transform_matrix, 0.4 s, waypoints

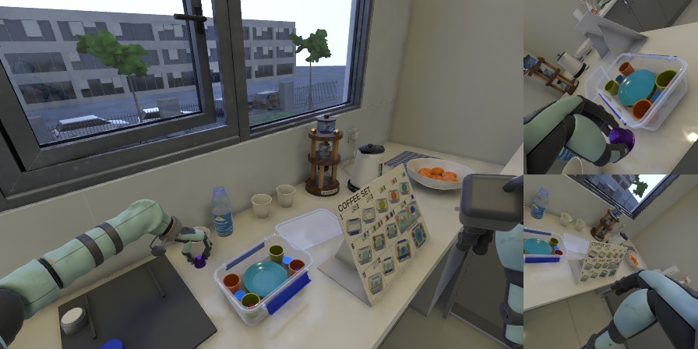R 363 -78 1212, 0 -1 -100, 100 0 0, 81, tips 13 -10 103, 18 89 104, 3 90 105. L 562 422 895, 0 0 -100, -82 57 0, 22, tips 13 -22 104, 18 -57 105, 3 -56 105. Base. Camera 152 37 1395, 83 36 -43, 38 -92 -5
right matrix: 0.000 1.000 -0.002 0.363 1.000 0.000 -0.007 -0.078 -0.007 -0.002 -1.000 1.212; gripper: 0.081; thumb: 0.013 -0.010 0.103; index: 0.018 0.089 0.104; middle: 0.003 0.090 0.105
left matrix: -0.565 -0.825 0.002 0.562 -0.825 0.565 -0.003 0.422 0.001 -0.003 -1.000 0.895; gripper: 0.022; thumb: 0.013 -0.022 0.104; index: 0.018 -0.057 0.105; middle: 0.003 -0.056 0.105
base: 0.000 0.000 0.000

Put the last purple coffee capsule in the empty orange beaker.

right matrix: 0.000 1.000 -0.003 0.363 1.000 0.000 -0.005 -0.078 -0.005 -0.003 -1.000 1.212
left matrix: -0.840 -0.542 0.008 0.593 -0.542 0.840 0.000 0.347 -0.007 -0.004 -1.000 0.875; gripper: 0.007; thumb: 0.013 -0.028 0.103; index: 0.018 -0.052 0.104; middle: 0.003 -0.054 0.105
